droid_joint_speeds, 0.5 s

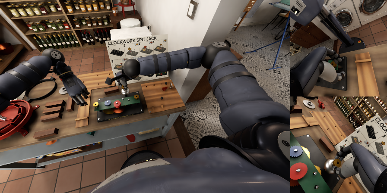R joints 87 28 -98 107 50 -65 69, 536 -11 944, 0 1 -100, 93 36 0, 21, tips 16 29 124, 24 65 125, 6 66 125, -10 43 56, -22 42 50. L joints 79 38 -82 75 114 -108 -117, 495 219 952, 0 -1 -100, 93 37 -1, 34, tips 15 -22 124, 23 -71 126, 6 -71 125, -10 -40 66, -22 -40 59. Torso joints 702. Base. Camera 120 -20 1403, 55 -16 -82, -28 -96 0

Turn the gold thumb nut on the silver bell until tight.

[-0.08, -0.62, 0.10, -0.51, 0.16, -1.32, 1.71, 0.93, 0.000, 0.000, 0.000, 0.000, 0.000, 0.000, 0.000, 0.000, 0.000, 0.000, 0.000, 0.000, 0.000, 0.000, 0.000, 0.00, 0.00, 0.00, 0.00, 0.00, 0.00, 0.00, 0.65, 0.000, 0.000, 0.000, 0.000, 0.000, 0.000, 0.000, 0.000, 0.000, 0.000, 0.000, 0.000, 0.000, 0.000, 0.000, 0.001, 0.000, 0.000, 0.000]
